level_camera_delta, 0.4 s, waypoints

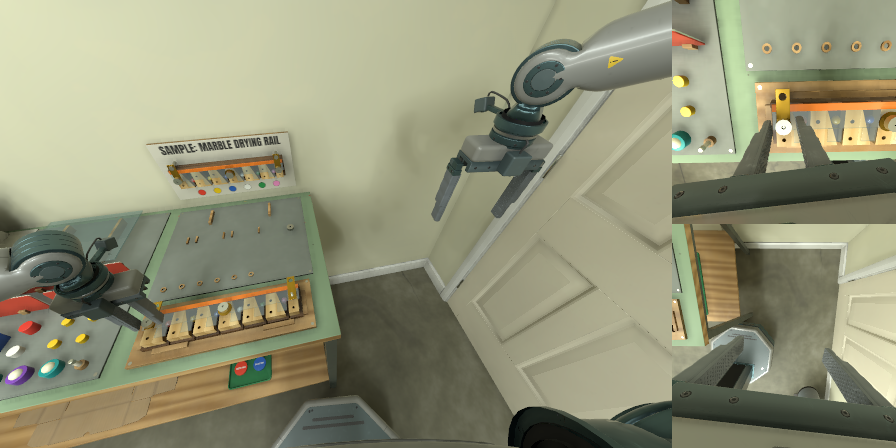R 290 335 362, 0 100 0, 100 0 7, 128. L -457 553 210, 0 100 -1, 94 0 33, 38. Base. Camera 612, 0 72 70, 100 0 0

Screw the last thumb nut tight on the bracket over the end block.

L499494500500500500500 B500500500
